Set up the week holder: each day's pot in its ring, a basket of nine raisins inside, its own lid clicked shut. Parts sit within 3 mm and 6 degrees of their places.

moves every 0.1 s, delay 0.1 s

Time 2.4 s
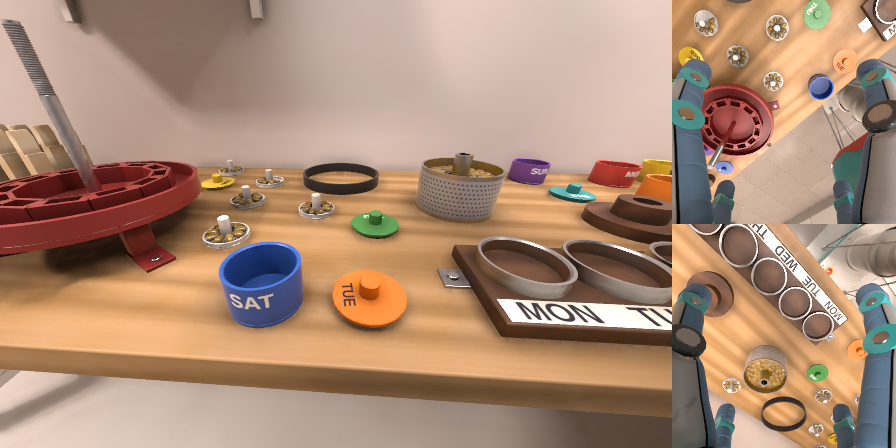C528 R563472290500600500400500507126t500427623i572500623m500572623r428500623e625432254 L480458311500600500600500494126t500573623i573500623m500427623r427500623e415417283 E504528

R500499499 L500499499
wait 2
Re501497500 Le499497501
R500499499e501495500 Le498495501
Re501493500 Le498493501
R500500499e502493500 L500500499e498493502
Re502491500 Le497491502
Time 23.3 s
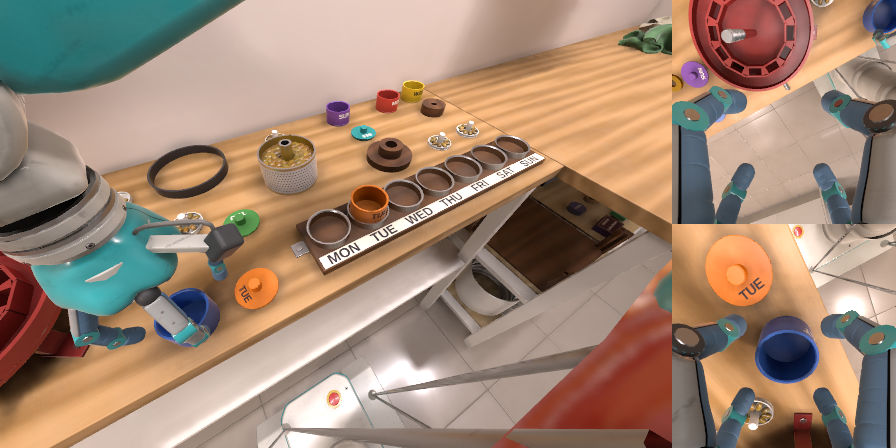C552 R457563274501600500431501428076t500455623i544500623m500545623r456500623e514486313 L409511248500600500571500571076t500545623i545500623m500455623r455500623e371433193 E470552

hold
hold
hold
hold
R499507500t500504500i496500500m500496500r504500500
R498514500500500501500t500505500i495500500m500495500r505500500
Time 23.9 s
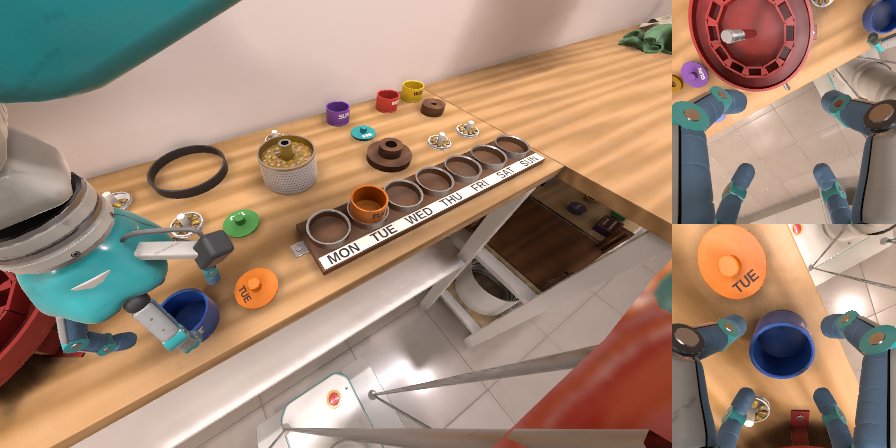C552 R456563273500600500431500428076t500455623i544500623m500544623r456500623e513487312 L409511248500600500571500571076t500545623i545500623m500455623r455500623e371433192 E470552

R499516500t500505500
R500513500t500505500i495500500m500495500r505500500
R500508499t500505500i495500500m500495500r505500500
R501503499t500505500i495500500m500495500r505500500
Rt500505500i495500500m500495500r505500500
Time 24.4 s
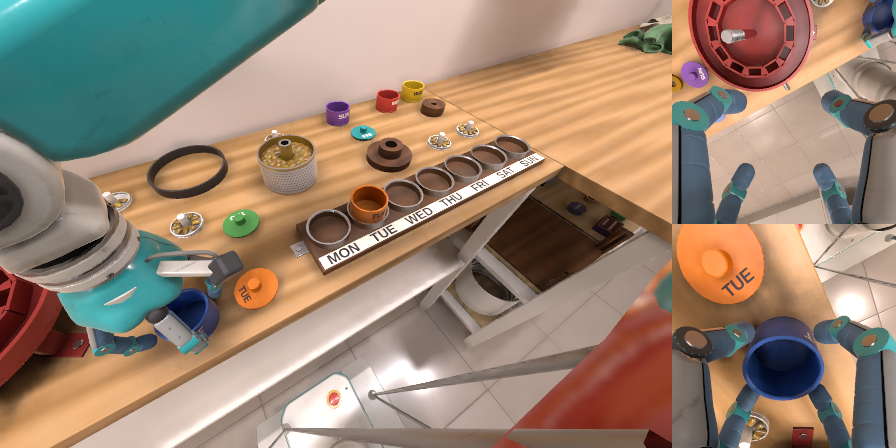C552 R456570273500600500431500428061t500463623i537500623m500538623r463500623e513491310 L409511248500600500571500571076t500545623i545500623m500455623r455500623e371433192 E470552

R501499500t500505500i495500500m500495500r505500500
Rt500505500i495500500m500495500r505500500
R500498500t500502499i497500499m500497499r503500499
R501493500t500507498i489500497m500489497r511500497
R503486502t500513496i481500494m500481494r519500494
R513480509t500514495i480500493m500479493r520500493e509485516
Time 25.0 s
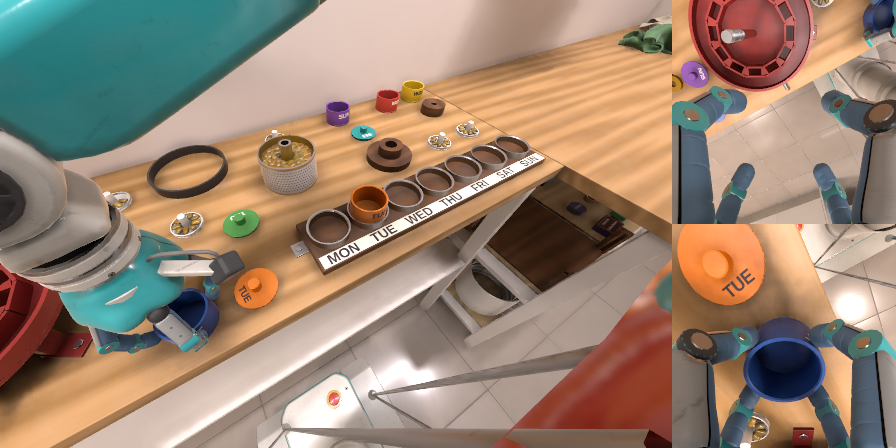C552 R456569273500600500431500428054t500467623i534500623m500534623r466500623e513491310 L409511248500600500571500571076t500545623i545500623m500455623r455500623e371433192 E470552

R523478516m500480494
R533479524
R538481528t500513496
R541483530
R542485529
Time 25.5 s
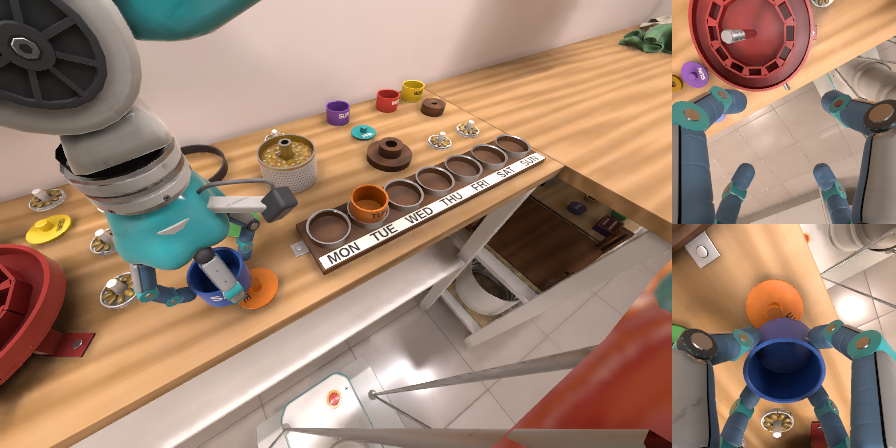C552 R469559283499600500431500428052t500468623i533500623m500533623r467500623e525482323 L409511248501600500571500571076t500545623i545500623m500455623r455500623e371433192 E470552

R542488529
R543490529
R543491529e548483515
R544493528500501500500e549483511
R544494528e549483507
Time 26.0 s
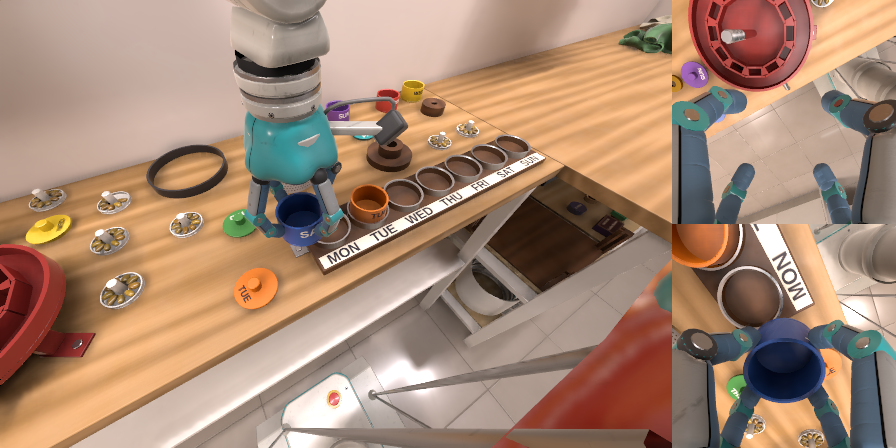C552 R492553299499600500431499428052t500468623i533500623m500533623r467500623e550474334 L409511248501600500571500571076t500545623i545500623m500455623r455500623e371433192 E470552

R545496527e550485503
R545497526
R546499526500500499500
R546501526
R546502526
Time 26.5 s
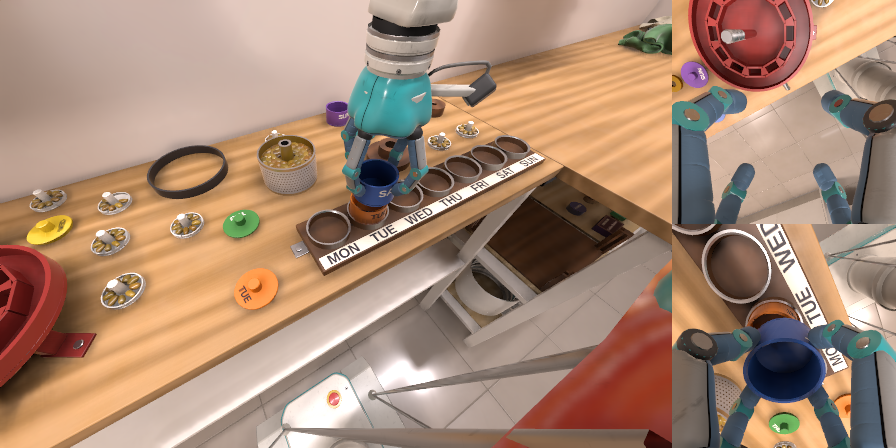C552 R516552314500600500430499429052t500468623i533500623m500533623r467500622e577466335 L409511248501600500571500571076t500545623i545500623m500455623r455500623e371433192 E470552

R546502526
R545502526
R545503526501501500500
R545503527
R545503527
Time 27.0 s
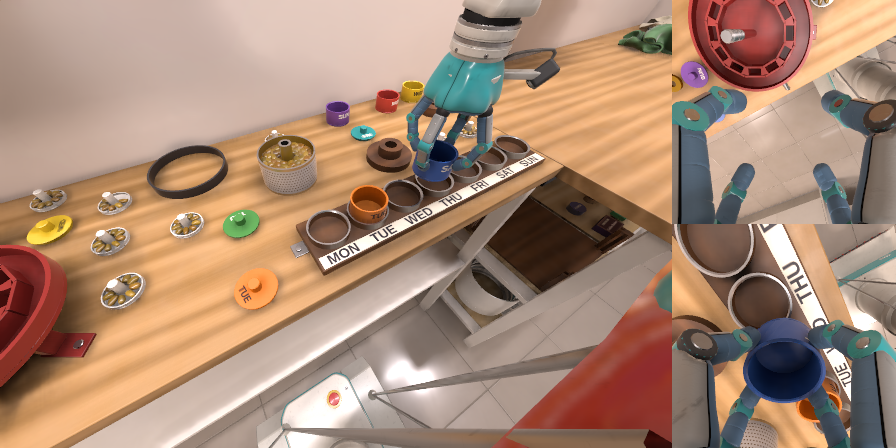C552 R540554328500600500430500429052t500468623i533500623m500533623r467500622e601460327 L409511248501600500571500571076t500545623i545500623m500455623r455500623e371433192 E470552

R545503528
R544504528e518492486
R543505527e513493489
R540506525
R535507522
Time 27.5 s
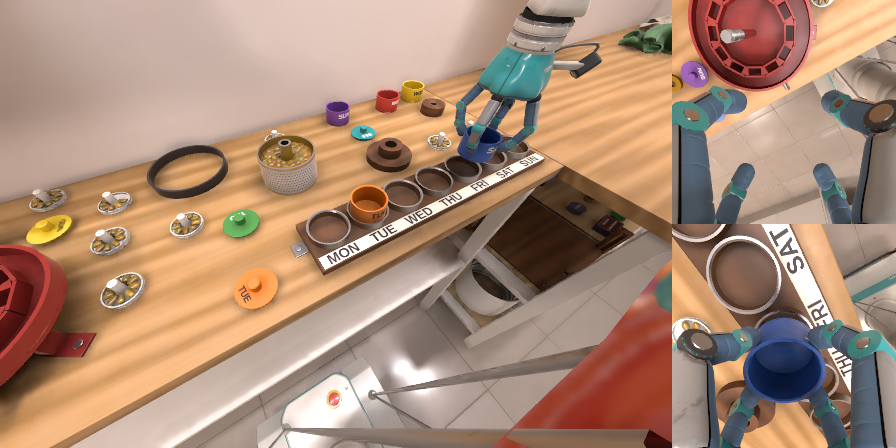C552 R564557343500600500429500429052t500468623i533500623m500533623r467500622e613455319 L409511248500600500571500571076t500545623i545500623m500455623r455500623e371433192 E470552

R525506516
R515503510
R507501504
hold
hold
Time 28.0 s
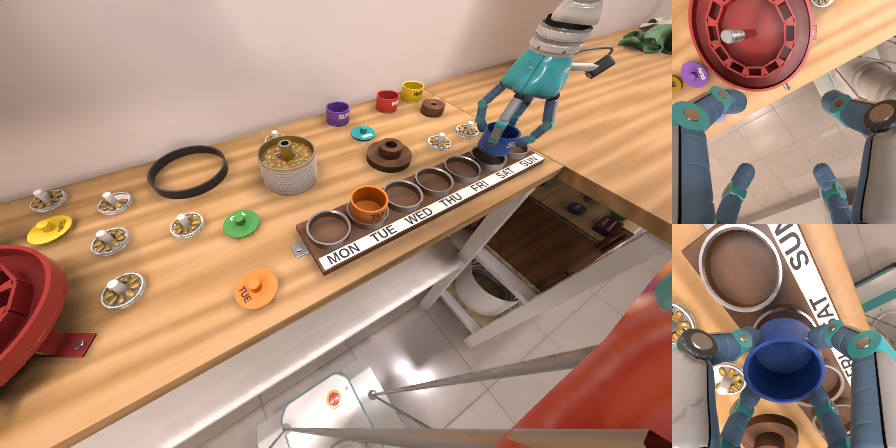C552 R576560350500600500429500429052t500468623i533500623m500533623r467500622e616456316 L409511248500600500571500571076t500545623i545500623m500455623r455500623e371433193 E470552

hold
hold
R499503499
R498508499
R499511499
R500511499
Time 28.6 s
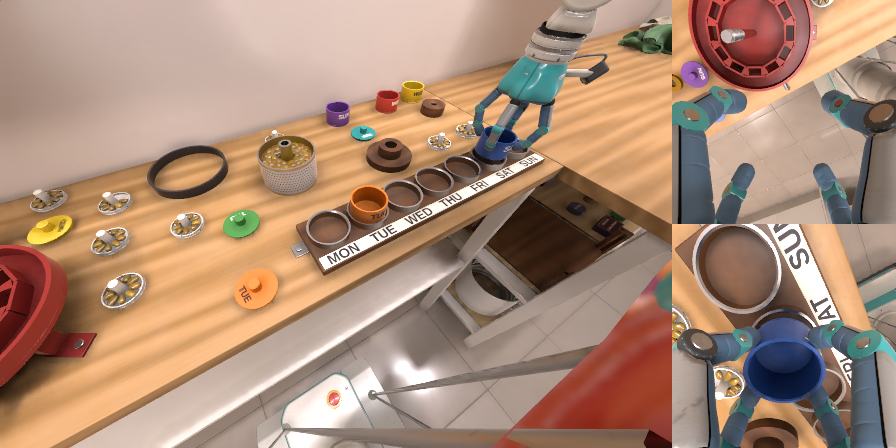C552 R575562350500600500429500429052t500468623i533500623m500533623r467500622e615457317 L409511248500600500571500571076t500545623i545500623m500455623r455500623e371433193 E470552

R500510499
R500509499
R500506500
hold
hold
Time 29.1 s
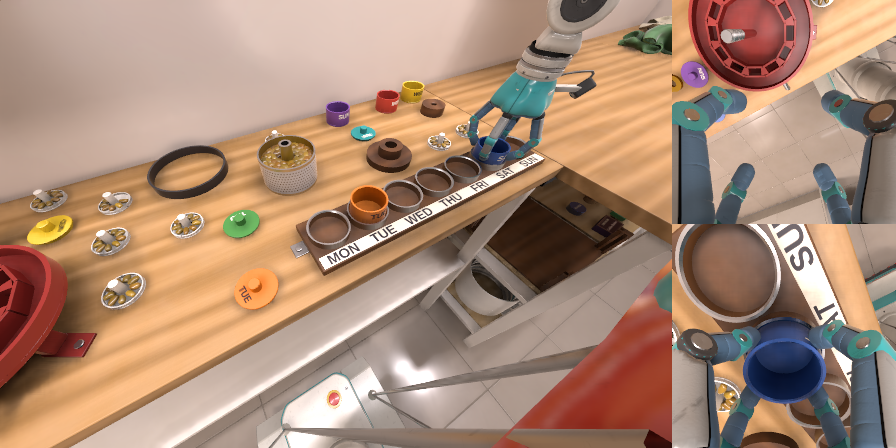C552 R576567350500600500429500429052t500468623i533500622m500533623r467500622e614460319 L409511248500600500571500571076t500545623i545500623m500455623r455500623e371433193 E470552

hold
R500499499499500501500t500510497i485500496m500485496r515500496
R500498499t500503499i495500499m500495499r505500499
Rt500499500i501500500m500501500r499500500
Rt500498500i502500500m500502500r498500500
R500498500t500497500i503500500m500503500r497500500
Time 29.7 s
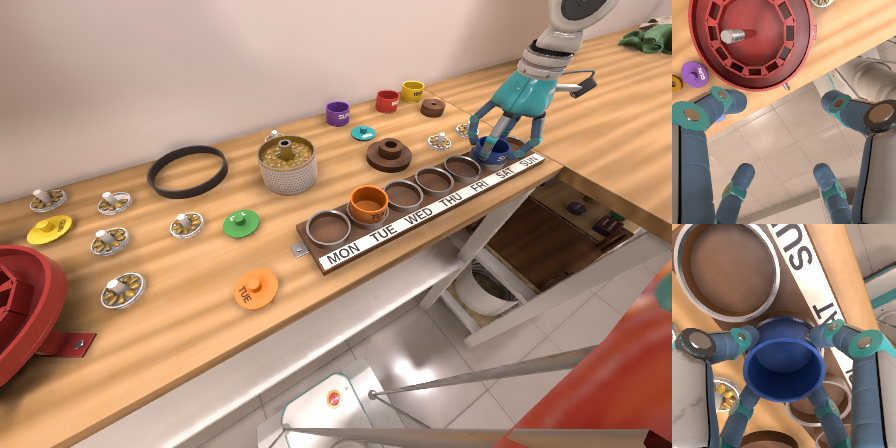C552 R575567350499600499429499429056t500466623i535500623m500535623r465500623e614460319 L409511248500600500571500571076t500545623i545500623m500455623r455500623e371433193 E470552

R500497500t500496500i504500500m500504500r496500500
R500492500t500495500i505500500m500505500r495500500
R500486500
R501483502
R501483504
R500489504
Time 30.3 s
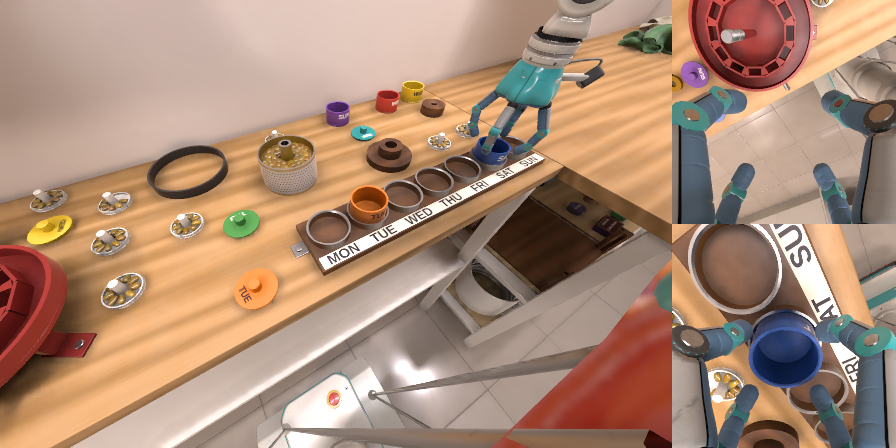C552 R575562351499600499429499429066t500460623i539500623m500540623r460500623e615458318 L409511248500600500571500571076t500545623i545500623m500455623r455500623e371433193 E470552

Rt500499500
hold
hold
R502496516501497500500t500504500i496500500m500496500r504500500
R503495534501495499500t500512500i488500500m500488500r512500500
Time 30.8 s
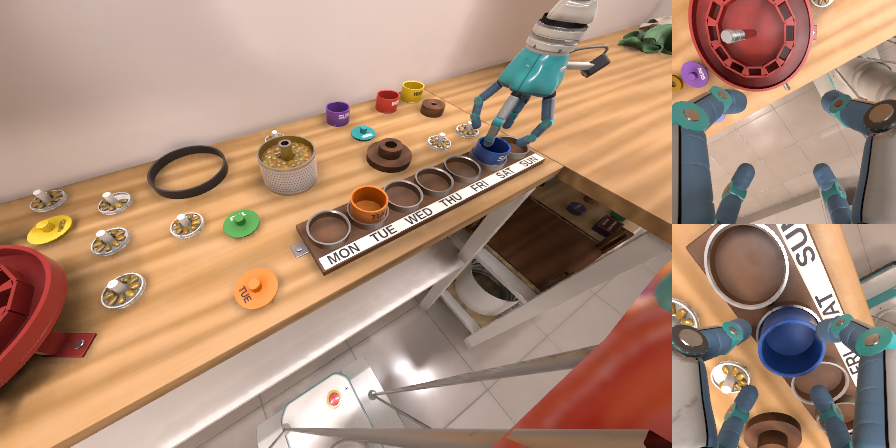C552 R575560352499600499430499429067t500460623i540500623m500540623r460500623e615457318 L409511248500600500571500571076t500545623i545500623m500455623r455500623e371433193 E470552

R503499545500494499500
R503505547500494500500t500511500i488500500m500488500r512500500e478516517
R504510542500495500500i495500500m500494500r506500500e477517516
R504511535501496500500t500504499i494500498m500494498r506500498
R502509525501497500500t500502500i498500500m500498500r502500500
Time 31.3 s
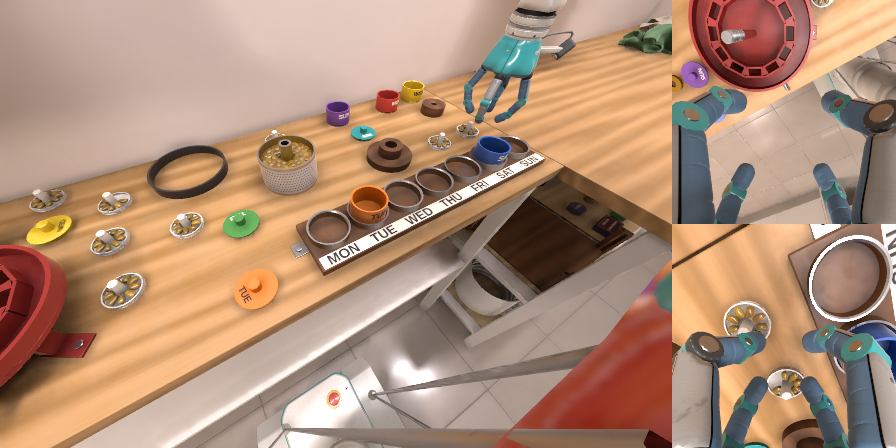C552 R577561373500600499437500423040t500474623i527500623m500527623r473500623e606463324 L409511248500600500571500571076t500545623i545500623m500455623r455500623e371433192 E470552

R502507514501498500500t500504501i496500501m500496501r504500501
R502504505t500503501
Rt500502499i496500499m500496499r504500499
R500498500500500500500t500509497i487500495m500487495r513500495
Rt500501500i499500500m500499500r501500500
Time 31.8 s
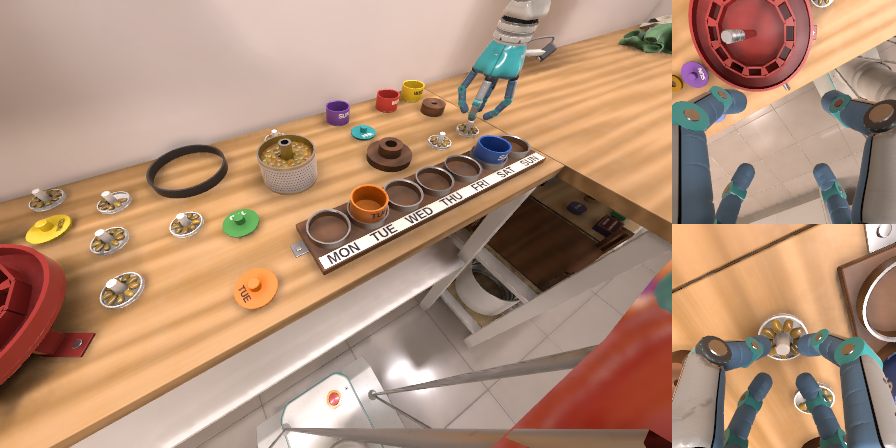C552 R578565381500600500439500421031t500478623i522500623m500522623r478500623e601468327 L409511248500600500571500571076t500545623i545500623m500455623r455500623e371433192 E470552

Rt500499501
R500500499t500500501i501500502m500501502r499500502
R501505499t500503501i497500501m500497501r503500501
R501511499t500504500
R501512500500501500500t500505500i495500500m500495500r505500500
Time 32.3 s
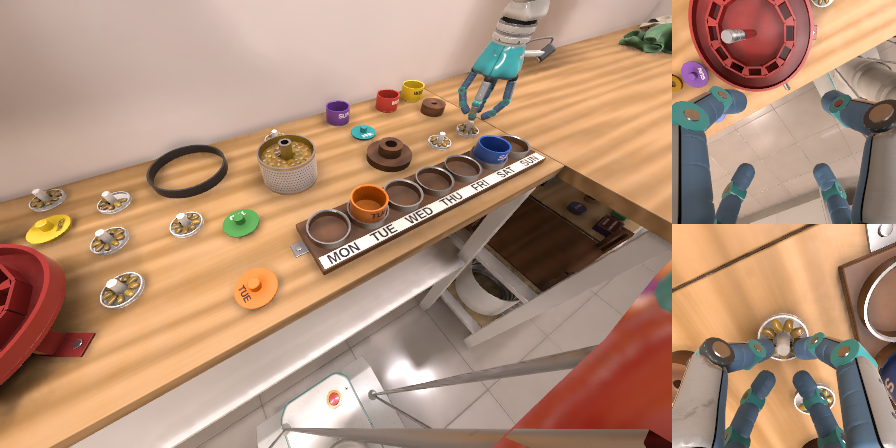C552 R578566381500600500439500421024t500481623i518500623m500518623r482500623e601469327 L409511248500600500571500571076t500545623i545500623m500455623r455500623e371433192 E470552

R501510500t500505500i495500500m500495500r505500500
R501506500t500505500i495500500m500495500r505500500
R500503499t500505500i495500500m500495500r505500500
Rt500505500i495500500m500494500r506500500
Rt500499500m500498500r504500500
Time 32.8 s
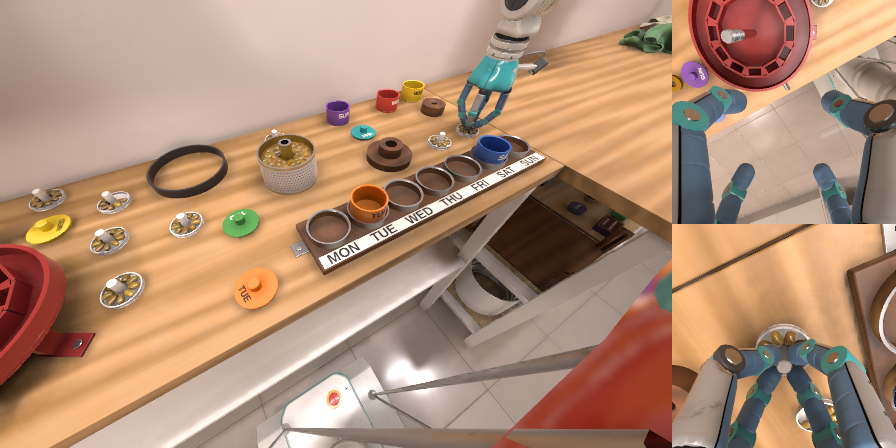C552 R578571381500600500439500421010t500488623i512500623m500512624r488500624e599473327 L409511248500600500571500571076t500545623i545500623m500455623r455500623e371433192 E470552

Rt500504497i493500496m500493496r507500496
R501498499t500509495i487500492m500487492r513500492
R501492499t500512493i483500489m500483489r517500489
R501482496
R501472484r516500490
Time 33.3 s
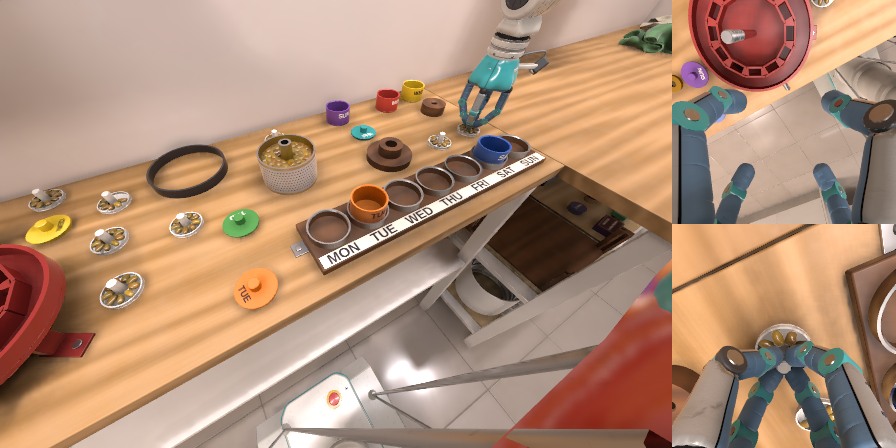C552 R578569381500600500439500421007t500490623i510500623m500510623r490500623e600472327 L409511248500600500571500571076t500545623i545500623m500455623r455500623e371433192 E470552

R502466470
R500468459e527464482
R498475453
R495485453
R494493456
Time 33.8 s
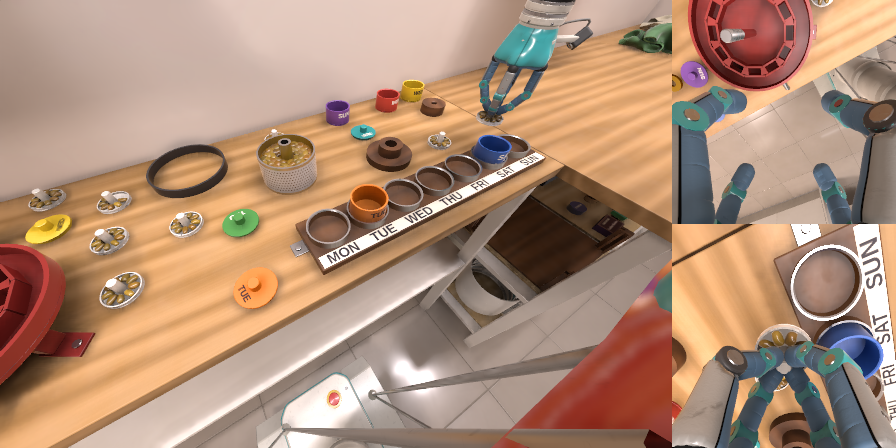C552 R578555365500600501439501421006t500490622i510500623m500510623r490500623e612456320 L409511248500600500571500571076t500545623i545500623m500455623r455500623e371433192 E470552

R495498467
R497501479
R499501490
hold
hold
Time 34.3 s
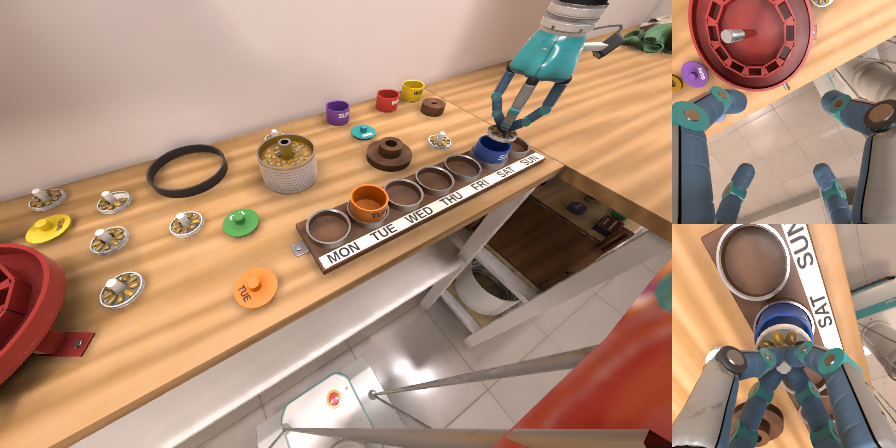C552 R576554350500600500438500421006t500490622i510500623m500510623r490500623e617453315 L409511249500600500571500571076t500545623i545500623m500455623r455500623e371433192 E470552

hold
R499504500
R499510501
R500513500
R500513500
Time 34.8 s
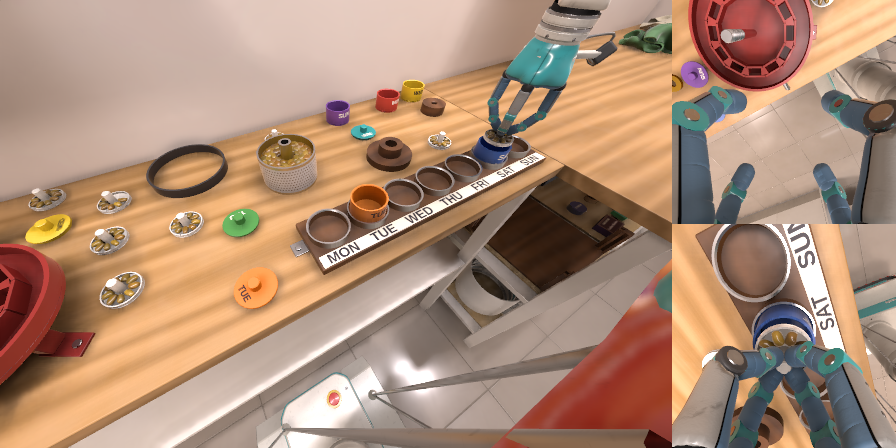C552 R576557350500600500439500421006t500490622i510500623m500510623r490500623e617454316 L409511248500600500571500571076t500545623i545500623m500455623r455500623e371433192 E470552

R500513500
R500513499
R500511499
R500509500
R501505500
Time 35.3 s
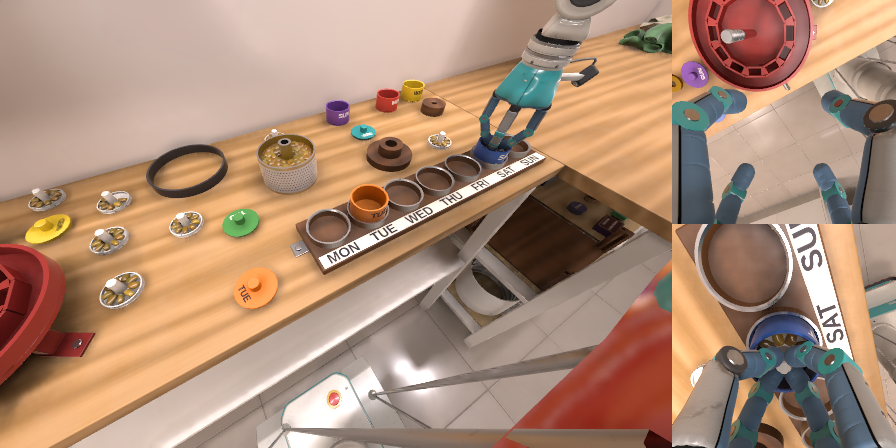C552 R575564350500600500439500421006t500490622i510500623m500510623r490500623e614458318 L409511248500600500571500571076t500545623i545500623m500455623r455500623e371433192 E470552

hold
hold
R500499500t500505498i492500496m500492496r508500496
R499498500t500501500i499500500m500499500r501500500
Rt500498500i501500500m500501500r499500500
R500498500t500497500i502500500m500502500r498500500
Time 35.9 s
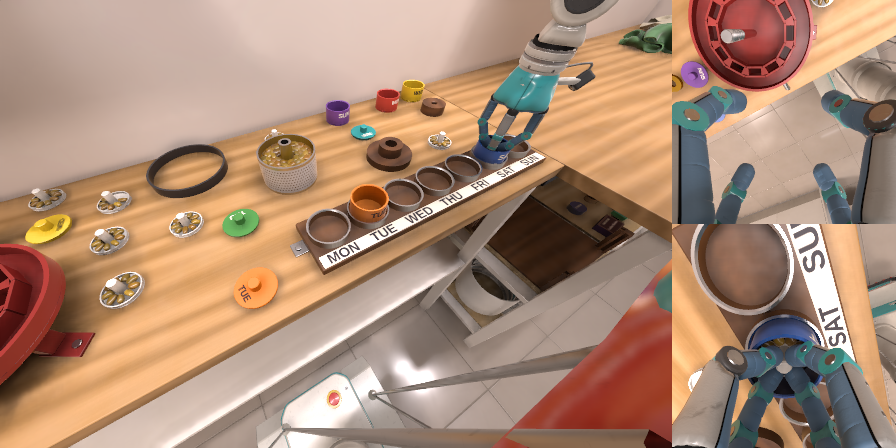C552 R575565350500600500439500421008t500489623i511500623m500511623r489500623e614459319 L409511248500600500571500571076t500545623i545500623m500455623r455500623e371433192 E470552

R500496500t500496499i503500499m500503499r496500499
R500494500t500492499i508500499m500509499r491500499
R500490499t500492500i509500500m500509500r489500500
R499486499r492500500
R492483497
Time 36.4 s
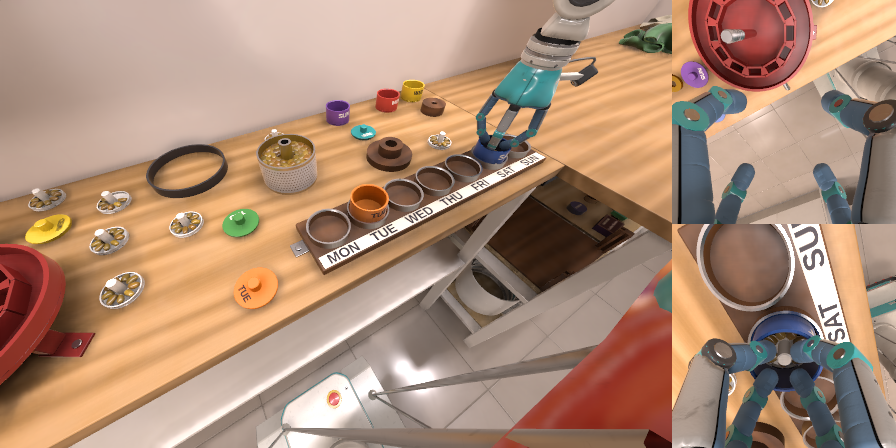C552 R575563350500600500439500421023t500481622i517500623m500518623r482500623e615458318 L409511248500600500571500571076t500545623i545500623m500455623r455500623e371433192 E470552

R481483494r499500500
R467486490e487497510
R456490487
R450494486
R449496484
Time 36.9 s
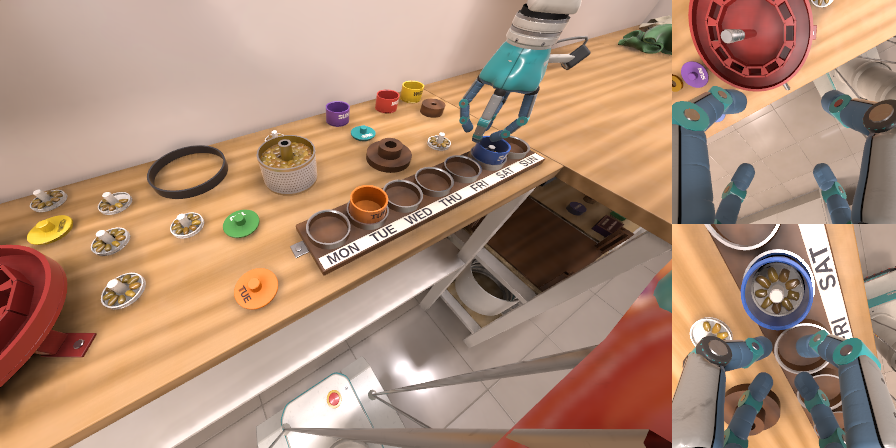C552 R559556346500600500439500421029t500479623i522500623m500521623r478500623e608457323 L409511249500600500571500571076t500545623i545500623m500455623r455500623e371433193 E470552

R449496484
R450497484
R450498483
R449498483e459509517
R450498482e457509514
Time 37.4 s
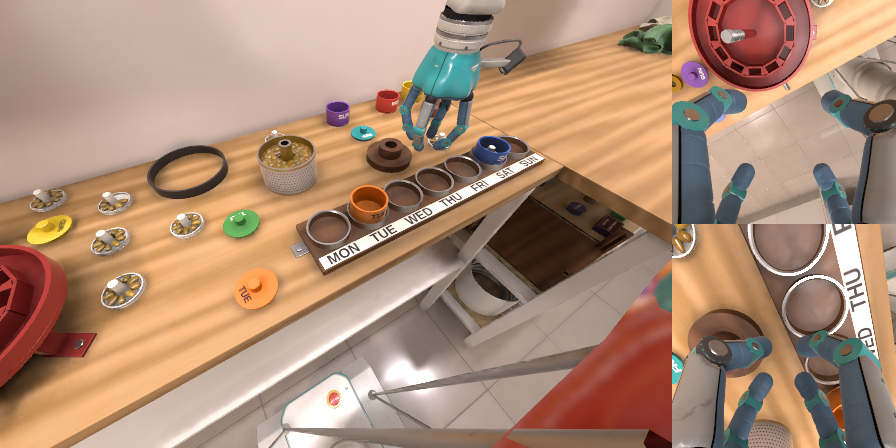C552 R535555339500600500439500421029t500479623i522500623m500521623r478500623e594462330 L409511248500600500571500571076t500545623i545500623m500455623r455500623e371433193 E470552

R450498481e456508512
R451498481 Le501499501
R451498481
R450498483500499500500
R450502482
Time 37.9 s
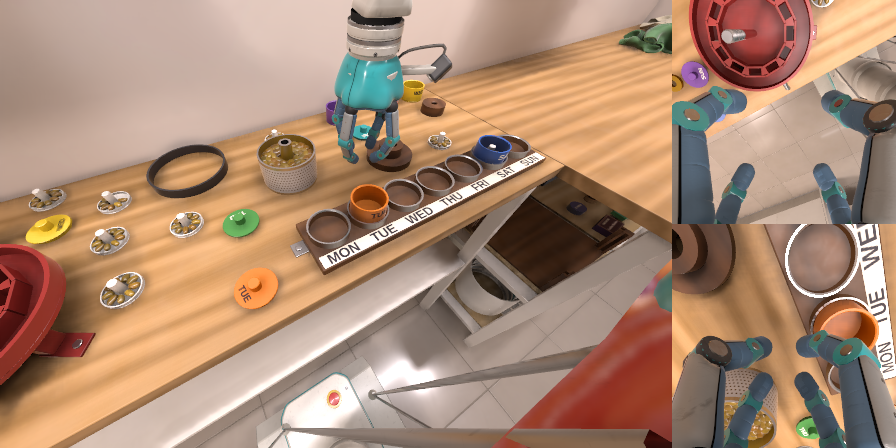C552 R507555330500600500439500421029t500479623i522500623m500521623r478500623e570465336 L409511249500600500571499571076t500545623i545500623m500455623r455500623e371432192 E470552

R450501483
R450502483
R450503484
R450504484
R449505485
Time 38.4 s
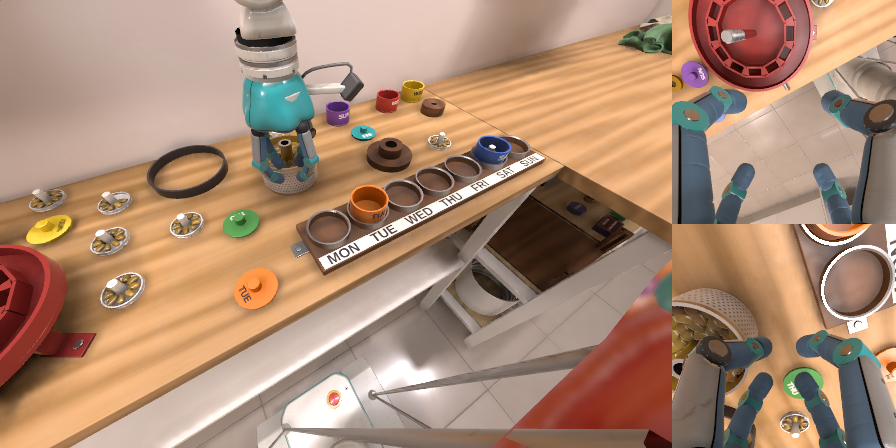C552 R480557321500600500439500421029t500479623i522500623m500521623r478500623e544472333 L409511248500600500571500571076t500545623i545500623m500455623r455500623e371432193 E470552

R449506486
R450507487
R451509487
R455510489
R460510491
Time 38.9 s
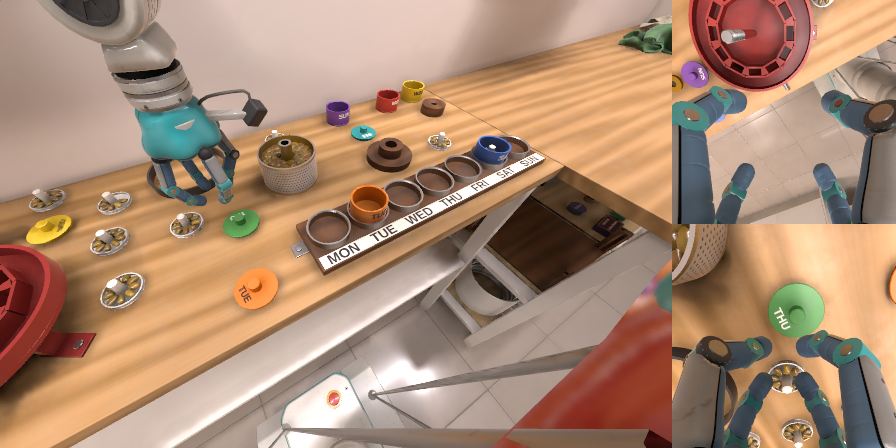C552 R453561314501600500439500420029t500479623i522500623m500521623r478500623e520481320 L409511248500600500571500571076t500545623i545500623m500455623r455500623e371432193 E470552

R472508494500501501500
R483505496
R493501499
R498500499500500500500
hold
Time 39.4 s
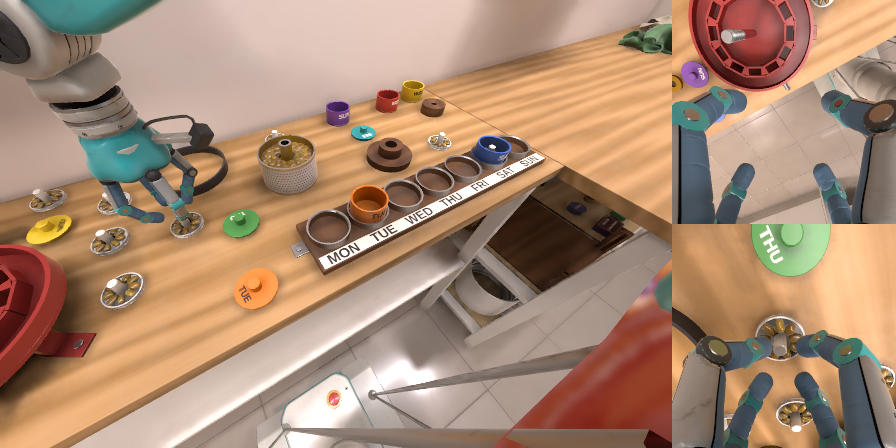C552 R439565311500600500439500421029t500479623i522500623m500521623r478500623e507486306 L409511248500600500571500571076t500545623i545500623m500455623r455500623e371432193 E470552

hold
R500505501t500504500i495500500m500496500r503500500
R500511502m500495500r504500500
R501512501t500504500i494500500m500495500r504500500
R501510501t500504500i494500500m500495500r504500500
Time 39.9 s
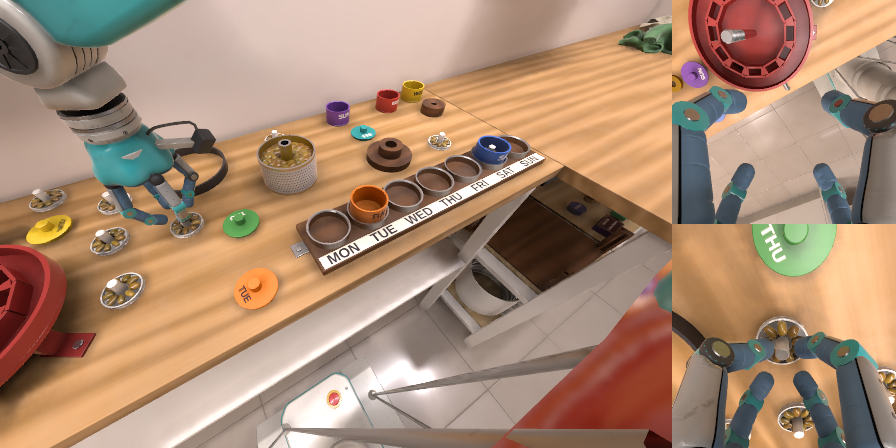C552 R439568311500600500439500421024t500481623i519500624m500519623r480500623e506488304 L409511248500600500571500571076t500545623i545500623m500455623r455500623e371432193 E470552

R500506500t500504500i494500500m500495500r504500500
R500503499t500504500i494500499m500495499r504500500
Rt500504500i494500499m500494499r505500500
Rt500504500i494500500m500495500r505500500
Rt500504500i495500500m500496500r505500500
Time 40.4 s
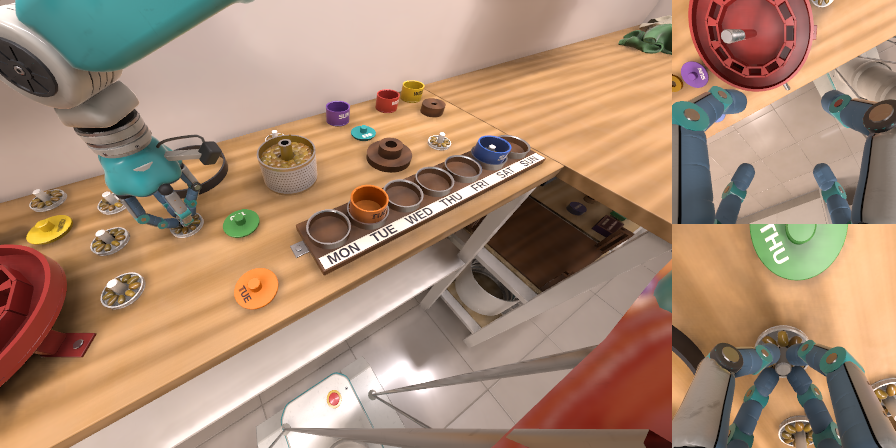C552 R439571312500600500439500421011t500487623i511500623m500512623r486500623e505490302 L409511248500600500571500571076t500545623i545500623m500455623r455500623e371432193 E470552

R501497499t500501500i497500499m500498499r503500499
R501493499t500505497i491500494m500492495r509500495
R503487500t500509494i486500490m500486491r515500491e506488512
R514481501t500511493i484500489m500485490r516500490
R528478501501500500500i485500491m500486492
